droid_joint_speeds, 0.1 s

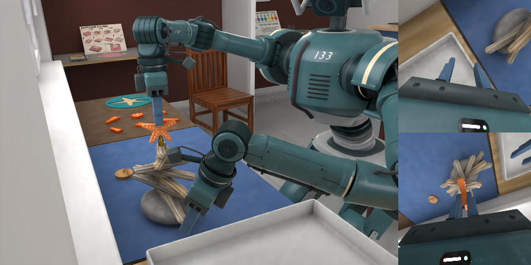R joints 108 4 -95 55 -73 97 -120, 548 -9 263, 0 1 -100, 16 99 1, 11. L joints 59 45 -52 95 -109 80 -5, 553 205 111, 31 -30 -90, -70 -71 0, 44. Torso joints 320. Base. Camera 743 766 538, -33 -87 -37, -93 38 -5

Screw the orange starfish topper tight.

[-0.01, 0.00, -0.07, 0.01, 0.01, -0.03, 0.69, 1.00, 0.00, 0.00, 0.00, -0.01, 0.00, 0.00, 0.00, 0.60, 0.000, 0.000, 0.000, 0.00]
